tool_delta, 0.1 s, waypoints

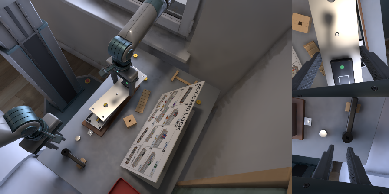R -317 742 163, 0 100 0, -51 0 -86, 30. L -69 725 420, -3 100 1, -78 -3 62, 90. Base. Camera 852, 5 89 45, 100 -5 0

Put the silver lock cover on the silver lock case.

R500499500500501501500 L536530503503499488490 B500500500
